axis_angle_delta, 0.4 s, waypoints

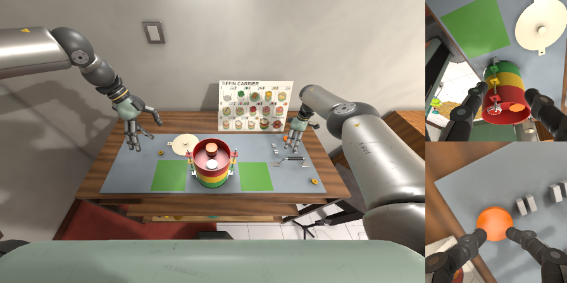R 675 -455 50, 1 0 -100, -94 33 -1, 22, tips 0 -21 145, 23 103 129, 0 19 147, -23 102 129. L 510 236 283, -10 -36 -93, 90 -42 6, 45, tips 0 44 145, 23 -92 137, 0 -18 157, -23 -92 137. Base. Head 0 52. Camera 131 0 700, 61 0 -79, 0 -100 0

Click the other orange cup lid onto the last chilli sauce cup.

right position: 0.2 -0.2 0.0; rotation: -0.17 -0.03 -0.99 0.5; gripper: 5.9; thumb: 0.0 -2.0 0.0; index: 0.0 0.0 0.0; middle: 0.0 1.9 0.0; ring: 0.0 0.0 0.0
left position: 0.0 0.0 0.0; gripper: 4.6; thumb: 0.0 0.0 0.0; index: 0.0 0.0 0.0; middle: 0.0 0.0 0.0; ring: 0.0 0.0 0.1
base: -0.1 0.0 0.0
head: 0.1 0.0
